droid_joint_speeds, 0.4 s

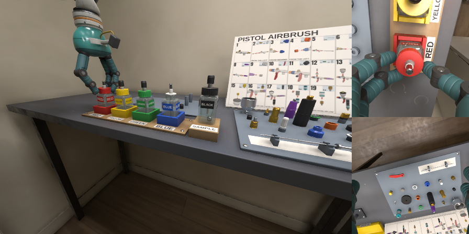R joints 147 71 -74 120 129 -98 -5, 352 -119 260, 0 0 -100, 0 100 0, 126, tips 0 -75 146, 12 74 147, -12 74 147. L joints 140 126 -109 127 -80 90 -138, 342 440 81, -1 0 -100, -97 -24 1, 26, tips 0 23 145, 12 -25 147, -12 -16 144. Torso joints 359. Base. Head 34 20. Camera 169 53 121, 77 53 -35, 56 -83 0

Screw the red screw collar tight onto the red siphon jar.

[-0.01, 0.00, 0.00, 0.00, 0.00, 0.00, 0.00, 0.00, 0.000, 0.000, 0.000, 0.000, 0.000, 0.000, 0.000, 0.000, 0.000, 0.22, -0.08, 0.11, -0.20, 0.15, 0.30, -0.04, 0.70, 0.000, 0.008, 0.000, 0.000, 0.000, -0.001, 0.000, -0.024, 0.005, 0.002, 0.000, 0.000, 0.000, 0.00, 0.00]
